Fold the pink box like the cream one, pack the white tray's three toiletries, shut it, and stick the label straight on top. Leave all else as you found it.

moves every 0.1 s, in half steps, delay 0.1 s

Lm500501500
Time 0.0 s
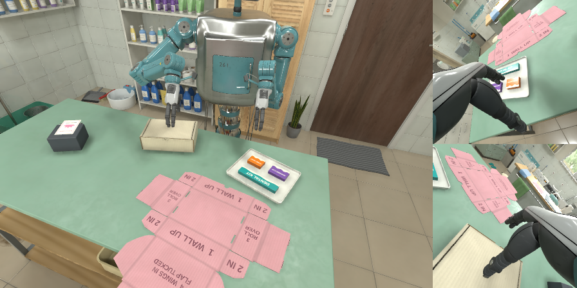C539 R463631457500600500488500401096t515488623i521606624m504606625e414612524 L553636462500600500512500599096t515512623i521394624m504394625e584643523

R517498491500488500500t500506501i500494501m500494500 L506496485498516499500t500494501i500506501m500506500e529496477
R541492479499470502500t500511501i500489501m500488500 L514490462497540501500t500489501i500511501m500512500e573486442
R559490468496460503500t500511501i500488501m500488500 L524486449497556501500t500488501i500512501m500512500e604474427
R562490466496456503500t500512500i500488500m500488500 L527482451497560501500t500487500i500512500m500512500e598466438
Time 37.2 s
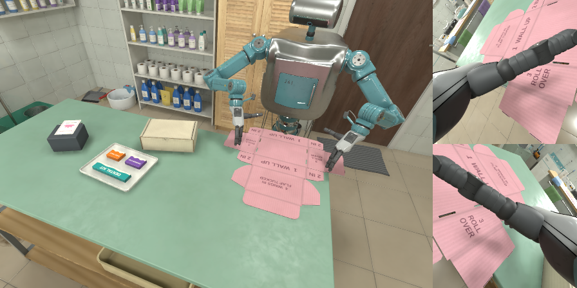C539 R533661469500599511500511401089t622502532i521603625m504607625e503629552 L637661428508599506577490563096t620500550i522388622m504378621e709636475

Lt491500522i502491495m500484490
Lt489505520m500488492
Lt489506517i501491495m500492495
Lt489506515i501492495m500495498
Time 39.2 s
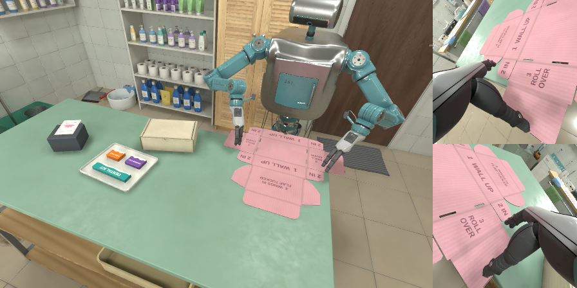C539 R533661469500599511501511401096t516488623i521604625m504607625e503629552 L637661428508599506578490562096t521513623i527357597m504347602e709636475

R603500468490422501500 L525502566499528502500
R600502468490422501500 L526502569501530503500
R592504471491428500500 L524504568501528503500
R582502472491434500500 L523506565499526502500
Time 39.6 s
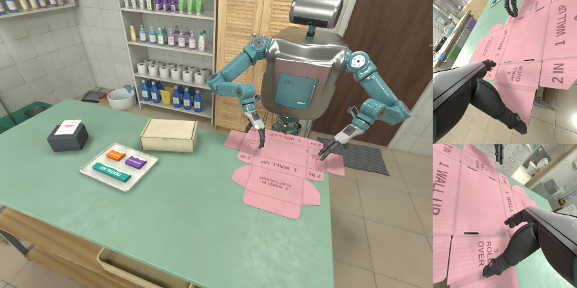C539 R555662462495600502556504417096t516488623i521604625m504607625e508630542 L642662442508600504589491544096t515513623i527357597m504347602e719634481

R573504476491442500500 L523506565499526502500
R564504479493448501500 L523506565501526503500
R553506483495456502500 L521506564501524503500
R542506487496466500500 L522508563500522504500
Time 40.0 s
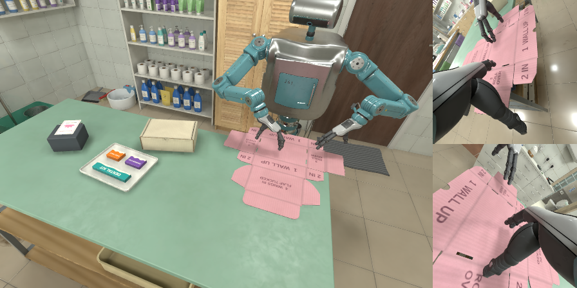C539 R570663456496600495585501448096t515488623i521604625m504607625e516630531 L647663457507600501596493526096t515513623i527357597m504347602e730629488

R528506490496476500500 L519510556502522505500
R517506494497486501500 L514512549502522505500
R509508496500494500500 L501526548500522512500e522488530
R503510499500498500500 L489542553499522518500e517506539
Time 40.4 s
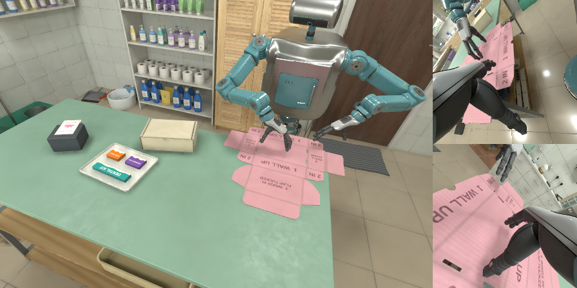C539 R576664454496600492592500462096t515488623i521604625m504607625e521630526 L650665468503600500599497510096t515513623i527357597m504347602e738621495

R500514500 L485556565499520522500e514516549
R500516500 L487564573499516522500
R500518500 L490562563501510514500
R500516500 L493552542
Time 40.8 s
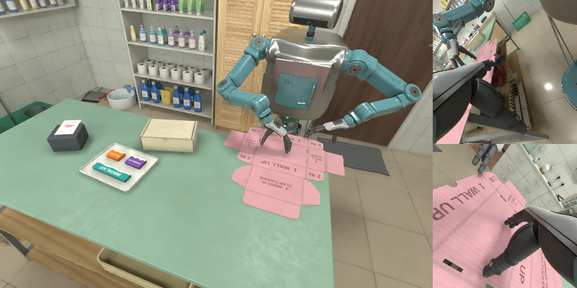C539 R576667454497600492593500462096t515488623i521604625m504607625e521632526 L647678483487599501599513496096t515513623i527357597m504347602e742623505

R500518500 L490544510
R500520500 L486540488
R499518502 L488526484500500500500
Ri500502499m500500501
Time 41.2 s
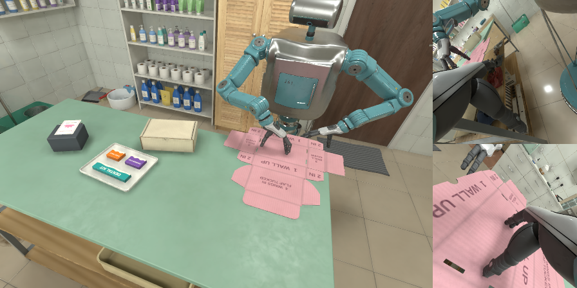C539 R576669454498600490593498462096t515488623i521604625m504606624e522633527 L644687484486599501599514496096t515513623i527357597m504347602e739630509

Ri500503499
hold
Ri500504499m501500502
Rt500501501
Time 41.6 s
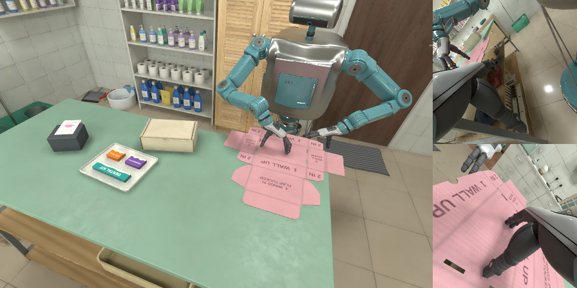C539 R576669454498599490593498462096t515487623i521606624m504606624e522633527 L644687484486599501599514496096t515513623i527357597m504347602e738632509

Ri500501500m501501502
Ri501500500 L496500495
Rt500501500i500499500 L472498484500496500500
L448494474500492500500
